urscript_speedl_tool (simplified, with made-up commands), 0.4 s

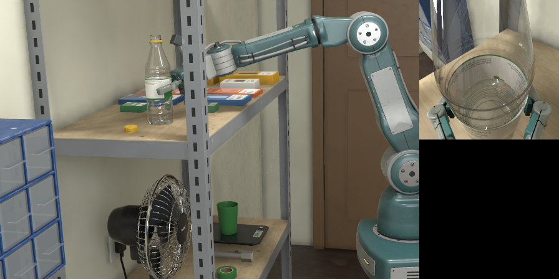R -145 246 1608, -83 26 -49, -50 0 86, 57. Camera 862, -1 23 97, 100 4 0

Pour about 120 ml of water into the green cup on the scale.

speedl(in_tool([-0.002, 0.004, -0.003, 0.00, 0.00, 0.00]), a=5)
rq_move(67)
